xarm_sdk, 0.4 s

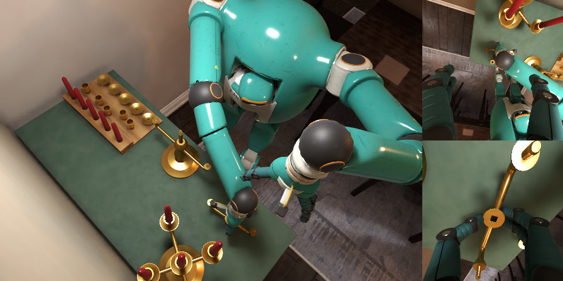R 481 161 47, 1 0 -100, -95 -31 0, 29, tips 0 -23 145, 12 23 146, -12 23 146. L 489 208 442, 0 0 -100, 0 -100 0, 126, tips 0 75 145, 12 -74 147, -12 -74 147. Base. Camera 746 138 1014, -44 -17 -88, -52 85 10
right.set_servo_cartesian([481.0, 161.3, 47.2, -179.7, -0.3, -71.8])
right.set_gripper_position(195)
right.move_thumb(0.0, -22.7, 144.8)
right.move_index(11.5, 23.5, 146.2)
right.move_middle(-11.5, 23.3, 146.5)
left.set_servo_cartesian([489.4, 208.5, 441.6, 179.9, -0.1, 0.1])
left.set_gripper_position(850)
left.move_thumb(0.0, 75.1, 145.4)
left.move_index(11.5, -74.1, 146.5)
left.move_middle(-11.5, -74.1, 146.5)
base.move(0.0, 0.0, 0.0)

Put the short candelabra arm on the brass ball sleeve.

right.set_servo_cartesian([478.9, 145.9, 68.7, -180.1, -0.7, -65.3])
right.set_gripper_position(95)
right.move_thumb(0.0, -2.0, 136.4)
right.move_index(11.5, 7.5, 141.2)
right.move_middle(-11.5, 5.3, 140.5)
left.set_servo_cartesian([489.1, 208.3, 441.8, 179.9, -0.1, 0.1])
base.move(0.1, -0.1, 0.0)
